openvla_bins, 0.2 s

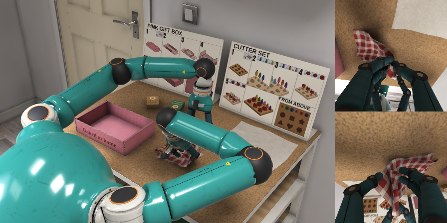R 62 149 1307, 26 54 80, -80 -34 49, 35, tips 0 -27 145, 12 26 146, -12 25 146. L 107 68 1347, -5 88 46, 84 29 -46, 0, tips 0 9 145, 12 -3 146, -12 -4 147. Base. Camera 897, 0 -85 -53

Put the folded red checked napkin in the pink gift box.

126 129 120 132 127 120 99 128 123 128 128 133 128 128 133 128 128 128 128 128 128 128 0 128 128 128 128 128 128 128 128 128 128 128 128
